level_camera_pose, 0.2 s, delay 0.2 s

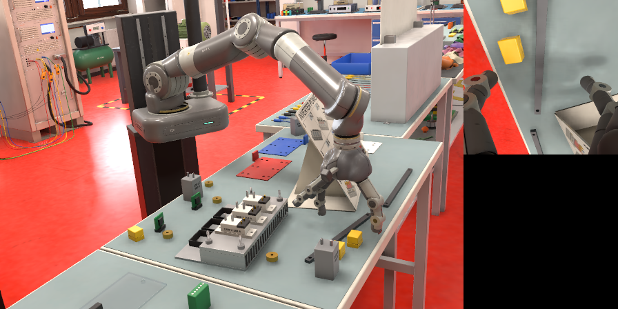R 230 560 1078, 0 100 0, -72 0 69, 126, tips 0 -77 176, 30 125 156, 0 72 178, -30 125 157. Base. Camera 606, -3 34 94, 100 8 0
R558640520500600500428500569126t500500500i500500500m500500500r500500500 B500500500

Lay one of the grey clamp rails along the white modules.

R557641519500600500428500569096t500512500m500481500
